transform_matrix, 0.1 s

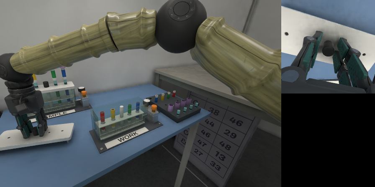R 795 314 907, -1 1 -100, 30 95 0, 34. Camera 272 218 1244, 74 -53 -40, -56 -83 6
matrix: -0.953 0.302 -0.006 0.795 0.302 0.953 0.006 0.314 0.008 0.004 -1.000 0.907; gripper: 0.034

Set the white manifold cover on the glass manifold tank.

matrix: -0.953 0.302 -0.006 0.794 0.302 0.953 0.007 0.314 0.008 0.005 -1.000 0.908; gripper: 0.000
